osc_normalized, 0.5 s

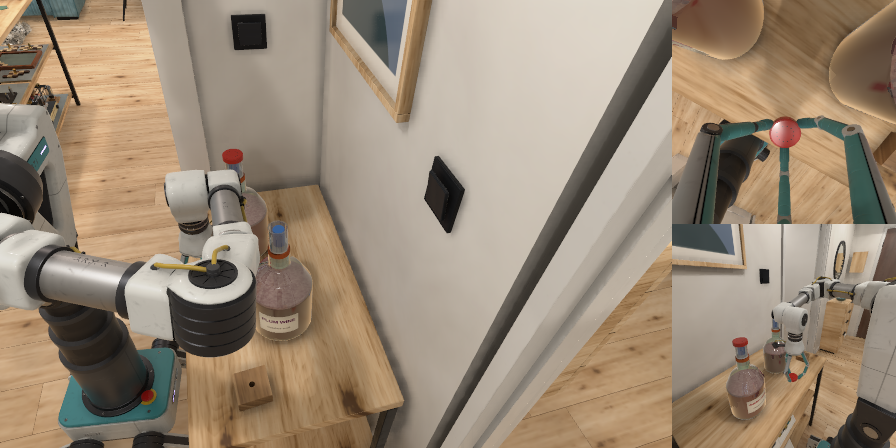R 319 -9 825, 0 0 -100, 17 -98 0, 40, tips 0 -24 198, 23 15 199, -23 14 199. Camera 486 -680 1649, 14 72 -68, 99 -14 6

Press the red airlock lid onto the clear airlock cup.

[0.192, 0.009, 0.455, 0.000, 0.000, 0.000, 0.72, 0.000, -0.006, 0.001, 0.000, 0.006, 0.000, 0.000, 0.010, 0.003]
